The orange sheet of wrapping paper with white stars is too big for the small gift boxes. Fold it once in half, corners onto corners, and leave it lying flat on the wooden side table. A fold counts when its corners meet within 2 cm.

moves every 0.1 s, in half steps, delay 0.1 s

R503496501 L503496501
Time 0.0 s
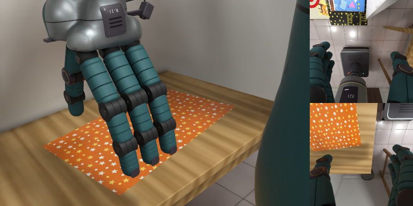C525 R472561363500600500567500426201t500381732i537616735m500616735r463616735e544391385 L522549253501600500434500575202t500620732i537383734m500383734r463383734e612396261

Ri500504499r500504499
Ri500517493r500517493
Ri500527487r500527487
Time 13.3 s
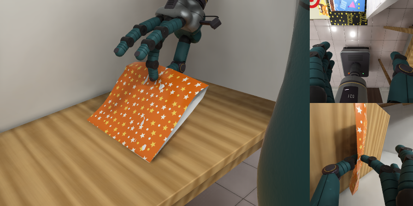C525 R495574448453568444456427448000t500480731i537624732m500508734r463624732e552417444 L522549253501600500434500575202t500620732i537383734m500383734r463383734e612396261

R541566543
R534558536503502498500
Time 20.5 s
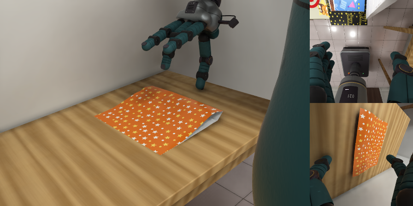C525 R513578469466581453453442433201t500369720i537664707m500602735r463664706e554416444 L521549254501600500434501575202t500620732i537383734m500383734r463383734e612396261

R499472498517466490500t500524512 L505498497
R498490497517464493500t500526512
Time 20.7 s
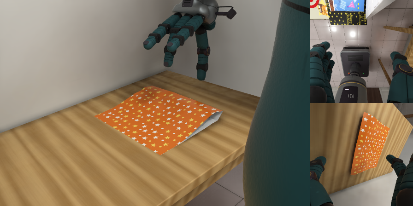C525 R513574469475586455459449424201t500372722i537664707m500602735r463664706e553412440 L521549253501600500434501575202t500620732i537383734m500383734r463383734e612396261

R496498498517466493500t500517507
R496496498517466493500
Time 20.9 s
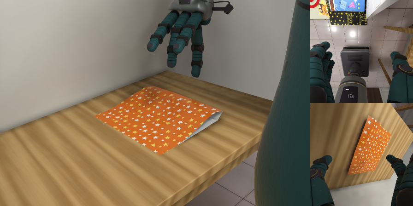C525 R513574469482589458469455417185t500389730i537664707m500602735r463664706e551411437 L522549253501600500434500575202t500620732i537383734m500383734r463383734e612396261

R498496497518466495500
R497496495517466497500
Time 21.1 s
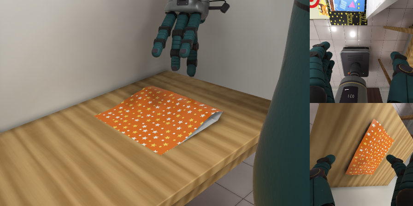C525 R512574469489592462479460411181t500393732i537664707m500602735r463664706e550409434 L521549253501600500434500575202t500620732i537383734m500383734r463383734e612396261

R496498493517466497500
R495498491517466497500e481492467
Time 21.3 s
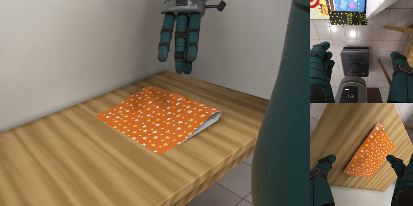C525 R512574469494594467491466406180t500394732i537664707m500602735r463664706e549408431 L522549253501600500434500575202t500620732i537383734m500383734r463383734e612396261

R495498491517466497500e483492466
R494498490516466500500
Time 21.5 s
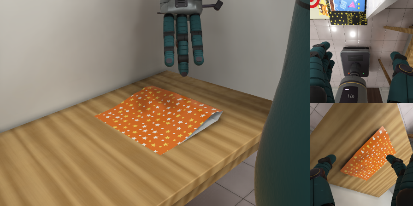C525 R512574468499596472503472404180t500394732i537664707m500602735r463664706e548406427 L522549253501600500434500575202t500620732i537383734m500383734r463383734e612396261

R496500489514466501500e500488484
R495502487514466501500e510488497
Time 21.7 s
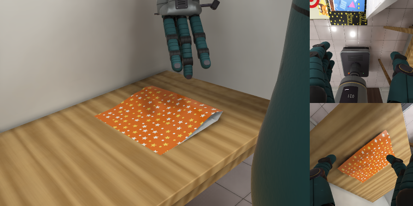C525 R511575467502598478516478404179t500394732i537664707m500602735r463664706e549404425 L521549253501600500434500575202t500620732i537383734m500383734r463383734e612396261

R492502486513466502500e516488504
R492502486511466503500e516490507
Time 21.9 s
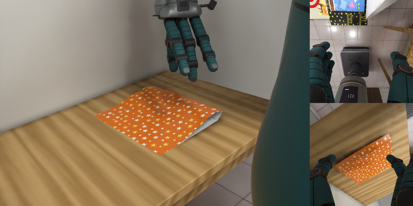C525 R510575466504599484529483406179t500394732i537664707m500602735r463664706e551402425 L522549253501600500434500575202t500620732i537383734m500383734r463383734e612396261

R492502486511466503500e516490507
R491502484512466505500e517492509
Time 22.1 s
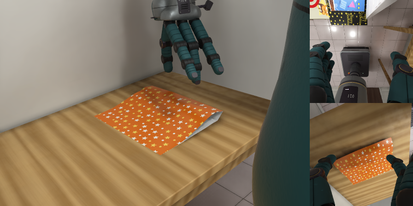C525 R509576465505599488542487410179t500394732i537664707m500602735r463664706e553401426 L522549253501600500434500575202t500620732i537383734m500383734r463383734e612396261

R492504482510466506500e515494510
R489504481508466507500e513496511
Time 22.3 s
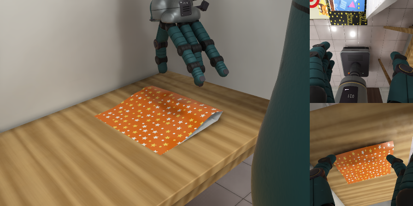C525 R508577463504600494554492416179t500394732i537664707m500602735r463664706e555399427 L521549253501600500434500575202t500620732i537383734m500383734r463383734e612396261

R489504481507466508500e512500514
R490506483506470506500e511502515
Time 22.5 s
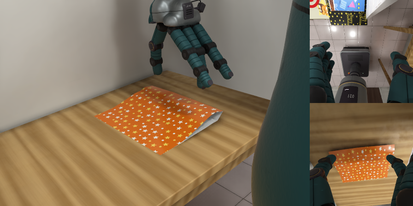C525 R506577461503600498565496424179t500394732i537664707m500602735r463664706e557398428 L521549253501600500434500575202t500620732i537383734m500383734r463383734e612396261

R492504486503478505500e509504516
R497500490502488503500e505506513
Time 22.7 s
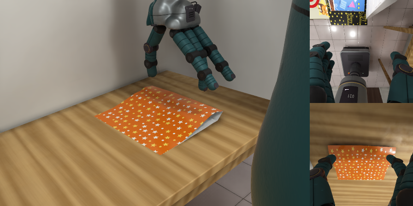C525 R505578459501600500573499432179t500394732i537664707m500602735r463664706e558398429 L522549253501600500434500575202t500620732i537383734m500383734r463383734e612396261

hold
hold
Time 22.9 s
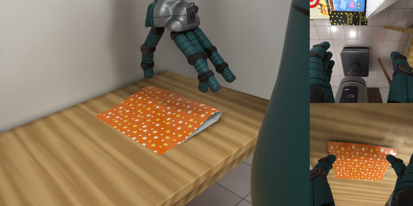C525 R504579459500600501576501435179t500394732i537664707m500602735r463664706e559398429 L521549253501600500434500575202t500620732i537383734m500383734r463383734e612396261

hold
R503502501
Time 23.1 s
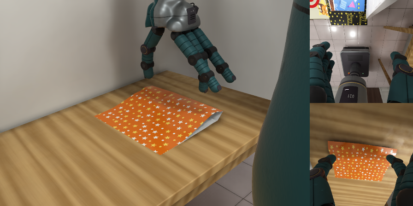C525 R504579459500600501575501434179t500394732i537664707m500602735r463664706e559398429 L522549253501600500434500575202t500620732i537383734m500383734r463383734e612396261

R505520501500508500500
R510542501500514500500e483532526
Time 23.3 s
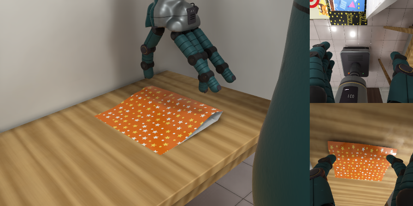C525 R504580459500600501575501434179t500394732i537664707m500602735r463664706e558400430 L522549253501600500434500575202t500620732i537383734m500383734r463383734e612396261

R513552502500516500500
R512550505501516502500
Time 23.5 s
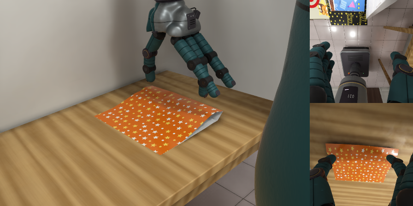C525 R505585459501600501571500429179t500394732i537664707m500602735r463664706e556404433 L521550253501600500434500575202t500620732i537383734m500383734r463383734e612396261

R507540501499510503500 L503496498
R506532499
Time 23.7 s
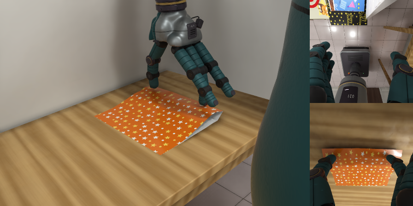C525 R506591459500600500566500425179t500394732i537664707m500602735r463664706e554407435 L521549253501600500434500575202t500620732i537383734m500383734r463383734e612396261

R504522500t500498500m500499500
R503516501t500501501i500498502m500494501r500497503
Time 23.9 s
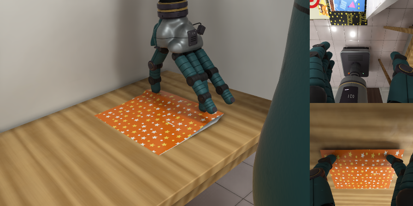C525 R506595459500600500566500425180t500394732i537664707m500602735r463664706e553409436 L522549253501600500434500575202t500620732i537383734m500383734r463383734e612396261

R502508499t500505501i500493506m500490502r500491508
R502504499t500507501i500487510m500489502r500490508
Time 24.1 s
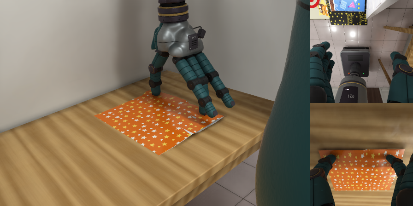C525 R506596460500600500566500425177t500394733i537663708m500600735r463663708e552410437 L522549253501600500434500575202t500620732i537383734m500383734r463383734e612396261

Rt500505501i500489509m500493501r500489509
Rt500502500i500490508m500495500r500490508
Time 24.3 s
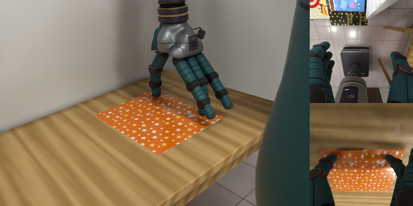C525 R506596459500600500566500425174t500396733i537654715m500599735r463655714e552410437 L522549253501600500434500575202t500620732i537383734m500383734r463383734e612396261

Ri500490507m500497500r500490507
Ri500498501r500499501
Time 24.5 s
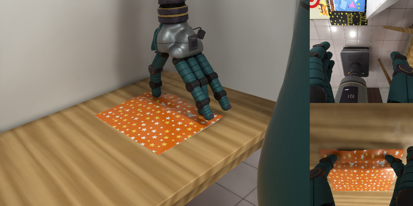C525 R506596459500600500566500425173t500397733i537650719m500598735r463650719e552410437 L522549253501600500434500575202t500620732i537383734m500383734r463383734e612396261

R504500500i500504497r500505496
R504488500i500505496
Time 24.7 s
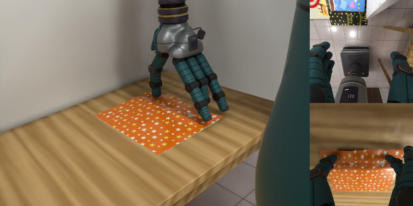C525 R506596460500600500566500425173t500397733i537646721m500599734r463649720e552410437 L522549253501600500434500575202t500620732i537383734m500383734r463383734e612396261

R502472499t500501500i500505496m500498501r500507494
R502450499i500505496m500499500r500509492
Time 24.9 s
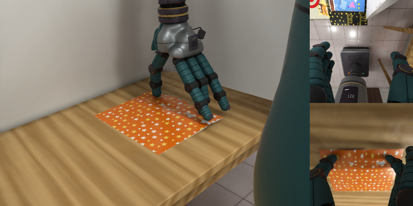C525 R506595460500600500566500425171t500397733i537650718m500597735r463649719e553408436 L521549253501600500434501575202t500620732i537383734m500383734r463383734e612396261

R503432501i500506495r500511491
R503414501i500505496
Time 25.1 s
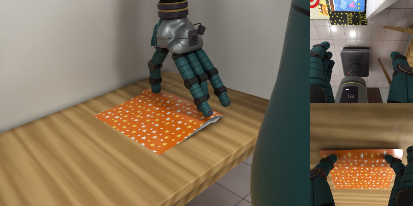C525 R506590459499600500566501425170t500398733i537653715m500596735r463651718e556403434 L521549253501600500434501575202t500620732i537383734m500383734r463383734e612396261

R503404501t500497499i500510492m500507499r500514488
R502398499r500511490
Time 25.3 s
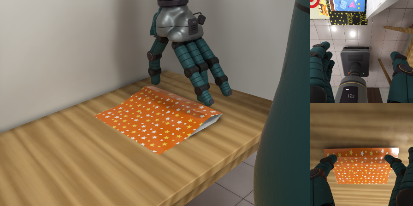C525 R506580460499600501566501425170t500398733i537657713m500596735r463656714e561397430 L522549253501600500434500575202t500620732i537383734m500383734r463383734e612396261

R502402499m500505500r500506494
R503418501
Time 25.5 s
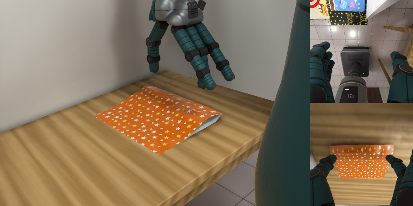C525 R506570459499600501566502425178t500396732i537664707m500602734r463664707e567391426 L522549253501600500434500575202t500620732i537383734m500383734r463383734e612396261

R501440502t500499500
R501468502
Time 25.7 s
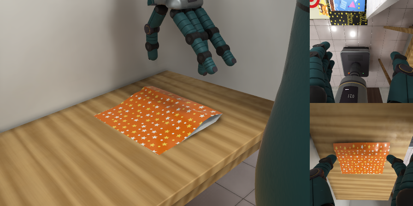C525 R506562459499600501566502425179t500395732i537664707m500603735r463664707e570388424 L522549253501600500434500575202t500620732i537383734m500383734r463383734e612396261

hold
hold
